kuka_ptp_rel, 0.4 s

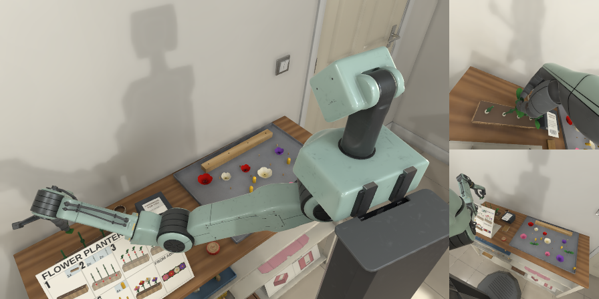R joints -62 58 54 -33 -94 57, 525 627 249, -1 -1 -100, 100 -4 0, 1, tips 20 42 148, 22 70 150, 8 53 82, -13 50 74. Torso joints 674. Base. Camera -337 438 1215, 68 -30 -67, -41 -91 -1

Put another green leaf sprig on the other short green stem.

PTP_REL {A1 -2.56, A2 6.99, A3 -14.54, A4 -0.34, A5 5.10, A6 6.54}
GRIP(0.3)
